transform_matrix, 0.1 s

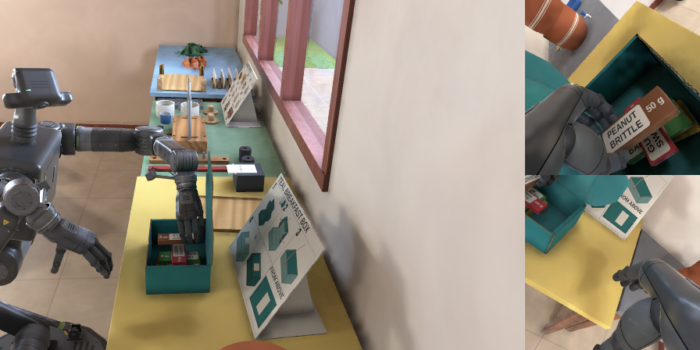R 274 -415 194, 0 0 -100, 100 0 0, 96, tips 15 -12 123, 21 106 124, 4 106 125, -13 107 122, -28 104 102. L 519 -132 101, 13 0 -99, 1 100 0, 35, tips 15 -22 124, 21 -72 125, 5 -72 126, -12 -70 122, -28 -69 109. Base. Camera 504 -1443 925, 15 89 -42, 99 -14 7
right matrix: 0.000 1.000 -0.002 0.274 1.000 0.000 0.002 -0.415 0.002 -0.002 -1.000 0.194; gripper: 0.096; thumb: 0.015 -0.012 0.123; index: 0.021 0.106 0.124; middle: 0.004 0.106 0.125; ring: -0.013 0.107 0.122; little: -0.028 0.104 0.102
left matrix: -0.991 0.007 0.135 0.519 0.008 1.000 0.003 -0.132 -0.135 0.004 -0.991 0.101; gripper: 0.035; thumb: 0.015 -0.022 0.124; index: 0.021 -0.072 0.125; middle: 0.005 -0.072 0.126; ring: -0.012 -0.070 0.122; little: -0.028 -0.069 0.109
base: 0.000 0.000 0.000

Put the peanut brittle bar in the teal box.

right matrix: -0.001 1.000 -0.001 0.274 1.000 0.001 0.003 -0.415 0.003 -0.001 -1.000 0.195
left matrix: -0.991 -0.003 0.136 0.525 -0.003 1.000 -0.002 -0.139 -0.136 -0.002 -0.991 0.089; gripper: 0.020; thumb: 0.014 -0.043 0.119; index: 0.021 -0.063 0.123; middle: 0.005 -0.063 0.123; ring: -0.013 -0.067 0.121
